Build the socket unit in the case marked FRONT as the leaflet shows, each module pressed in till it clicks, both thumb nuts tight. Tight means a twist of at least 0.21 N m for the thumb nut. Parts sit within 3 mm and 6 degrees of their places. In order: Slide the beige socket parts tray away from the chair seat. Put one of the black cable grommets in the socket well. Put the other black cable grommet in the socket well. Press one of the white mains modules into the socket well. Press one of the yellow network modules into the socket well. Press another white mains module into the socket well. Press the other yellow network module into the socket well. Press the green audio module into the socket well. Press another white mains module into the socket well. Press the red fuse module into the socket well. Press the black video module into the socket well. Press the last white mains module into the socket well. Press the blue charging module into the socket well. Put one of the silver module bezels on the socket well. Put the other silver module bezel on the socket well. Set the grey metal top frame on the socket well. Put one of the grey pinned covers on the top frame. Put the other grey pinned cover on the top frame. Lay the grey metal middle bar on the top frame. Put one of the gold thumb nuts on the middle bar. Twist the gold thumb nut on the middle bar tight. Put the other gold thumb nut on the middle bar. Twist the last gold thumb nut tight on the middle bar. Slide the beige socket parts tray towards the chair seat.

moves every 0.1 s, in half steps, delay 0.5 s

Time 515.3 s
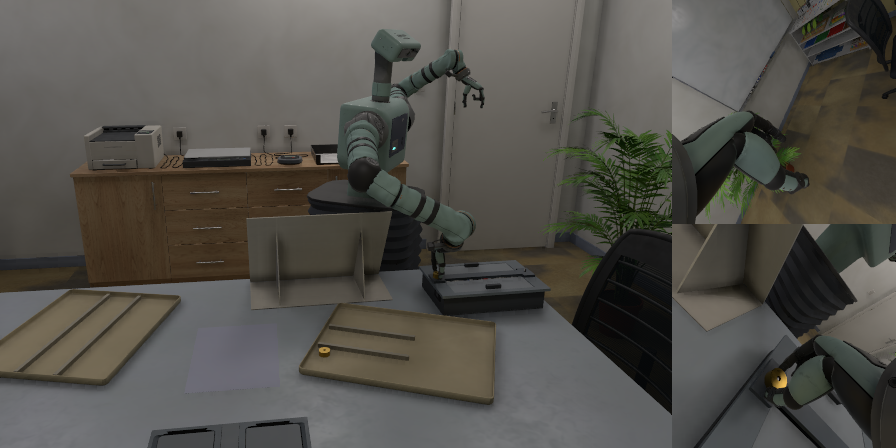C518 R575661629500600501483499599015t513521604i513559605m506537562e519583612 L641562826500600500408500539034t512493605i512428605m505463562e569555873

Rt503531486i505468485m500500497
R500498500t503532486
Rt503531486m500500497
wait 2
Rm500500498
hold
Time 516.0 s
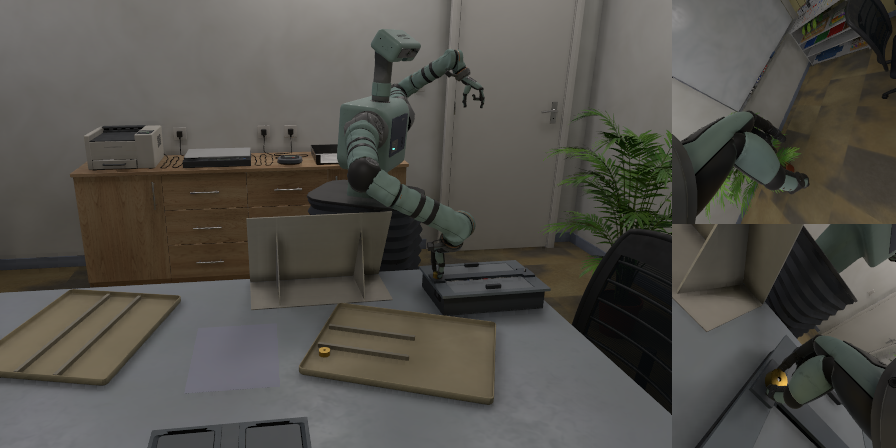C518 R575661629500600501483499599011t514523604i514556605m506537559e519583612 L641562826500600500408500539034t512493605i512428605m505463562e569555873

hold
R500498500500514500500m500500498
R500498500500530500500
R500498500499536498500
R500498500499538498500
R502498499500536500500
R503498500500534500500t508531486m500501499
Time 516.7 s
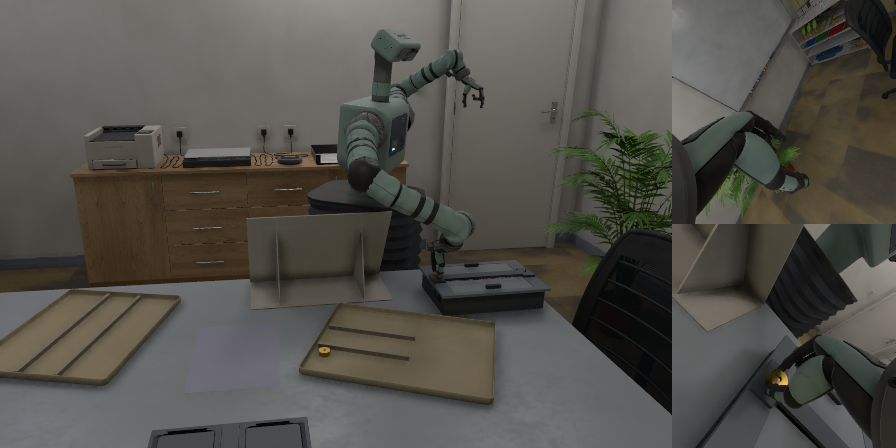C518 R574661629500600501483499599010t514524604i514556605m506537555e519583612 L641562826500600500408500539034t512493605i512428605m505463562e569555873

R503496500499532498500
R504496499499528498500t512531486
R504498499502524499500
R503498497502520499500
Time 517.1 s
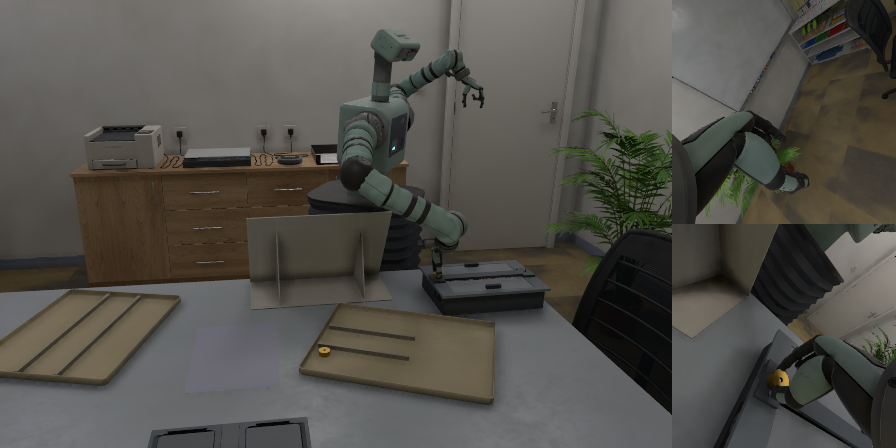C518 R574661629500600500508500600010t510524604i515556605m506537553e513582612 L641562826500600500408500539034t512493605i512428605m505463562e569555873

R502498499500512500500
Rt513531485
hold
hold
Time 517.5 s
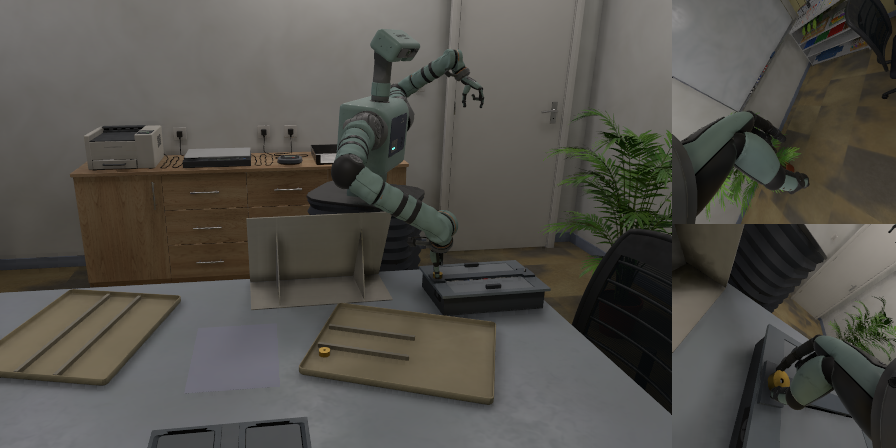C518 R574661629500600500530500595010t507524603i516555605m506538552e508581613 L641562826500600500408500539034t512493605i512428605m505463562e569555873

hold
Rt514532485
hold
hold
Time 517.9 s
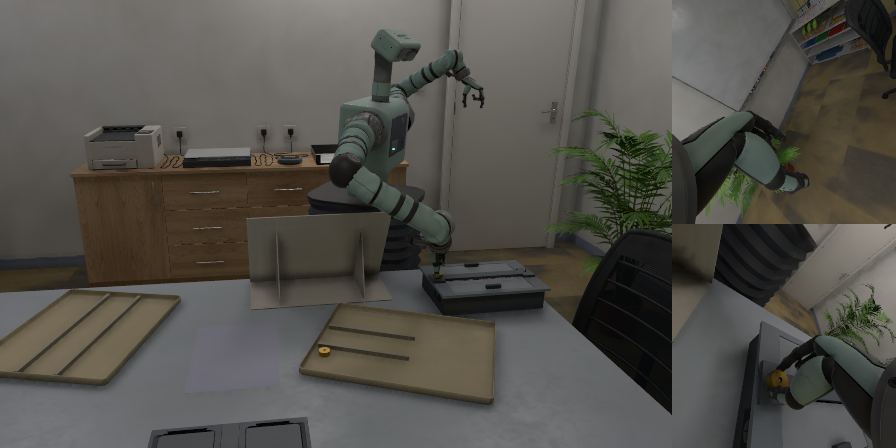C518 R574661629500600501538500592010t508524603i515555605m506538552e506581613 L641562826500600500408500539034t512493605i512428605m505463562e569555873

hold
hold
Rt515532484i503471486
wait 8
R499496498t508518494i501485495
Rt499500500i500499500
Rt500499500i500501500
Rt500498500i500501500
Rt501498500i500501500
Rt501497500i500501500
Rt502492500i500507500m500499504
Rt501493500i499509499m500499505
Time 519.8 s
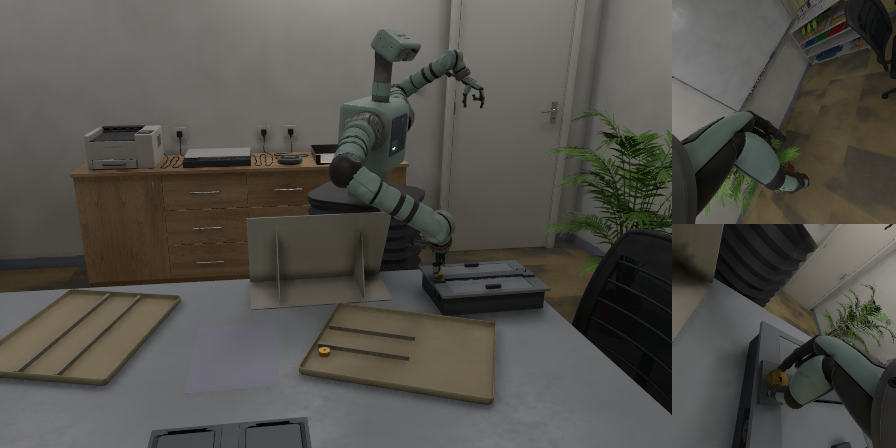C518 R574661629500600501538500592011t511523604i514556605m506538552e506581613 L641562826500600500408500539034t512493605i512428605m505463562e569555873

Ri499507500m500500506
Ri499501500m500500505
R498496501500496500500t500501500i499497500m500500506
R501498502500468500500t501506500i500496500m500499504
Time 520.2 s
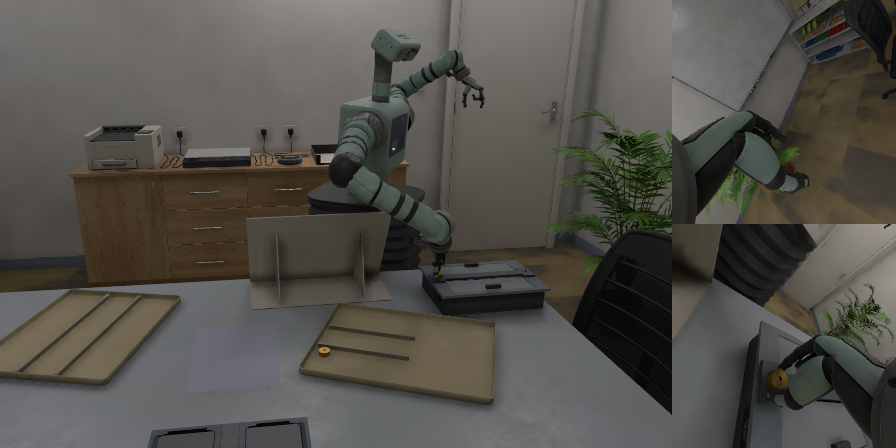C518 R574661629500600500539500592016t511520604i514559605m506538552e506580613 L641562826500600500408500539034t512493605i512428605m505463562e569555873

R503498500499440498500t502517498i501486498m500499500
R503498500499428498500t501504500i501496500m500500501
R502498499498430501500t500496500i500502500
R500496500500454503500t499492501
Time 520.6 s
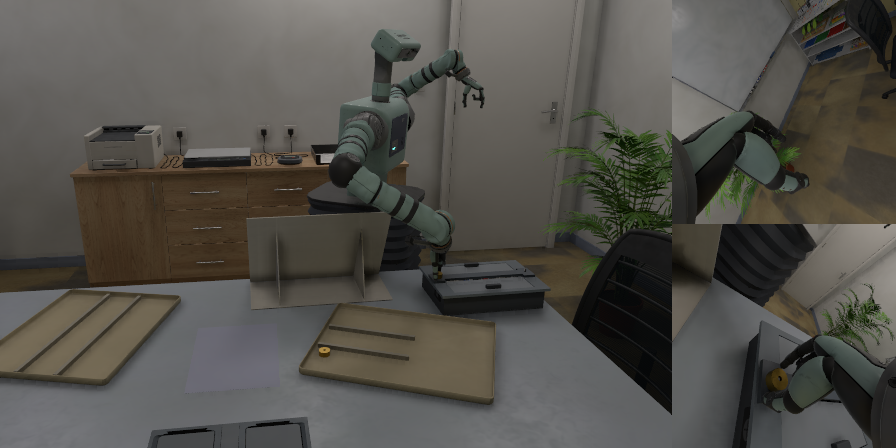C518 R574661629500600500538500592025t512514604i513566605m506537559e506580613 L641562826500600500408500539034t512493605i512428605m505463562e569555873

Rt499493501i499505501
Rt500497500i500501500
hold
Rt500501500
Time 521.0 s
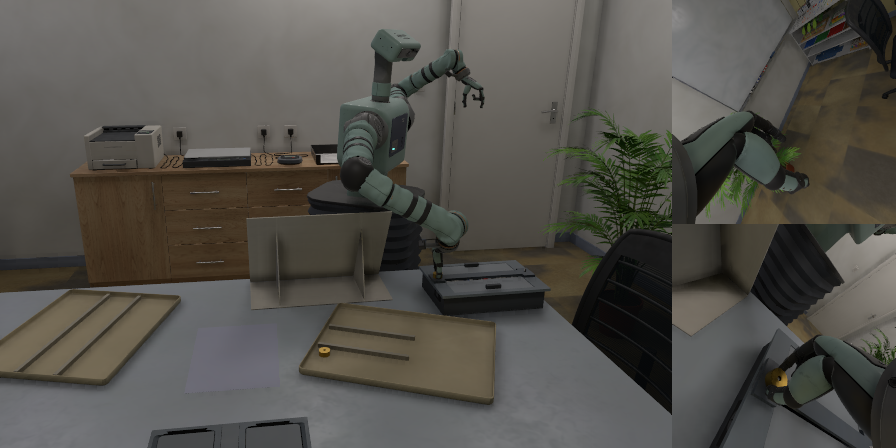C518 R575661629501600500496500600013t514522604i513559605m506536561e514583612 L641562826500600500408500539034t512493605i512428605m505463562e569555873

hold
Rt500505500i500496500
Rt500505500
R498496501t500505500i500496500
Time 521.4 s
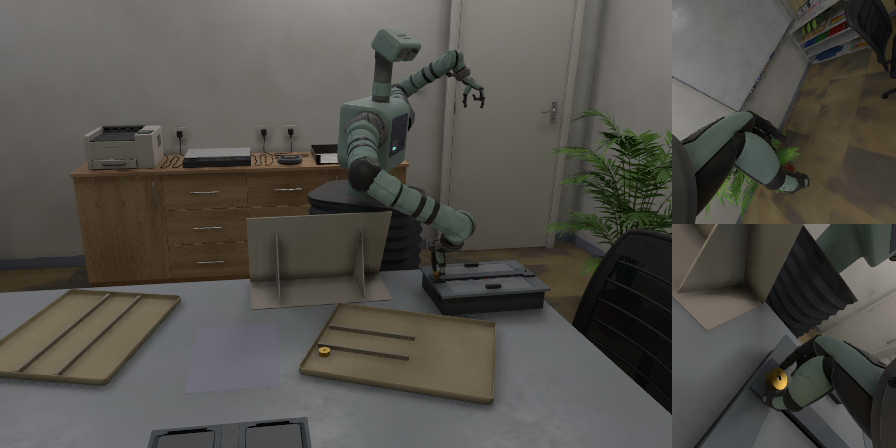C518 R575661629500600500483500599023t513515604i513564605m506537562e519583612 L641562826500600500408500539034t512493605i512428605m505463562e569555873

Rt500504500i500496500
Rt500504500i500496500
Rt500504500i500501500
Rt500506499i500494499
Rt501519494i502481494m500500497
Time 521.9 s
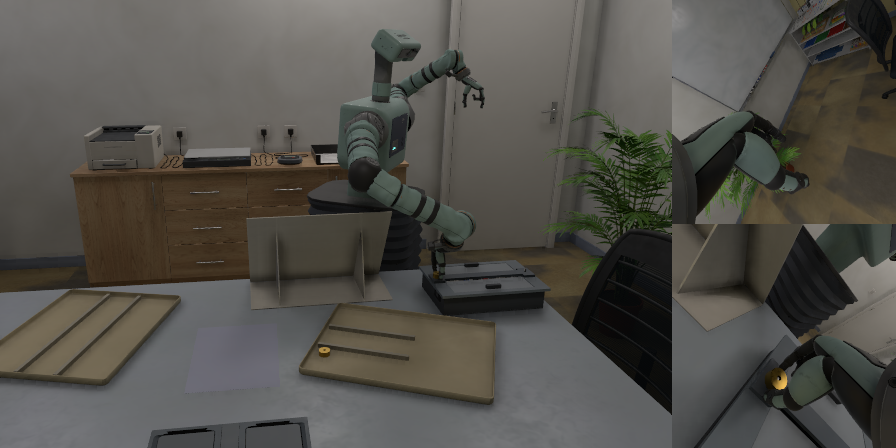C518 R575661629499600500483500599018t513518604i513561605m506537562e519583612 L641562826500600500408500539034t512493605i512428605m505463562e569555873

Rt503530487i505469487
Rt504532485i506468485
Rt503532485i506467484m500500497
R498498501
Rm500500497
Rt501531485m500500497
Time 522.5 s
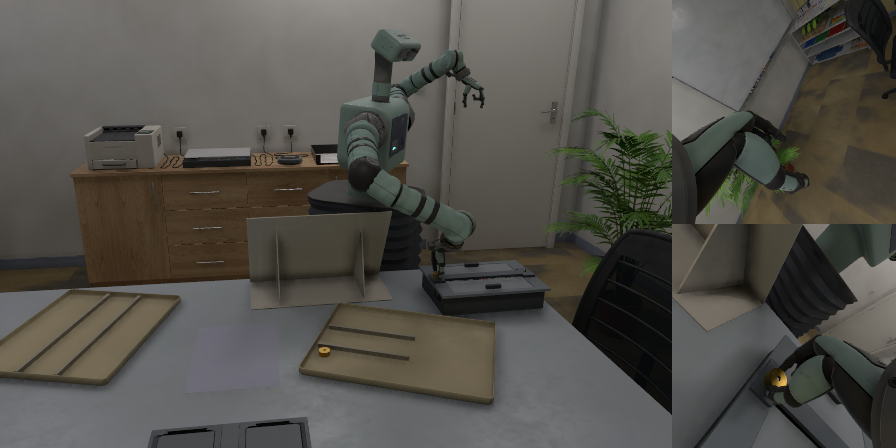C518 R575661629500600500483500599012t513523604i512558605m506537561e519583612 L641562826500600500408500539034t512493605i512428605m505463562e569555873

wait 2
R496498501500514500500m500500498
R496498501500530500500
R496498501499536498500
R496498501499536498500m500501498
R497498500500534500500
